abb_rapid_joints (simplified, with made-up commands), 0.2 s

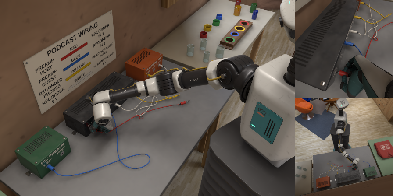R joints 8 52 57 -152 74 -26, 354 -641 31, 51 -28 -81, -85 -30 -44, 1, tips 15 35 105, 18 58 108, 7 45 63, -10 43 56, -22 42 51. Torso joints 438. Base. Camera 670 280 1106, -42 -61 -67, -83 56 0
MoveAbsJ [8.4,52.4,57.3,-151.7,74.3,-25.6], v10, fine, tool0;
g_MoveTo 1.0;
Set_thumb [14.5,35.2,104.8];
Set_index [18.3,57.8,108.0];
Set_middle [6.6,44.6,63.2];
Set_ring [-9.9,43.4,56.0];
Set_little [-22.4,41.7,50.8];
Set_torso [437.8];
Set_base [0.0,0.0,0.0];

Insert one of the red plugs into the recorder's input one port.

MoveAbsJ [10.8,52.3,53.7,-152.4,72.8,-28.1], v80, fine, tool0;
g_MoveTo 0.0;
Set_thumb [20.4,58.8,89.1];
Set_index [24.3,32.7,89.2];
Set_middle [6.6,45.6,62.2];
Set_ring [-10.0,43.5,55.9];
Set_little [-22.1,41.7,50.7];
Set_base [0.0,0.1,0.0];
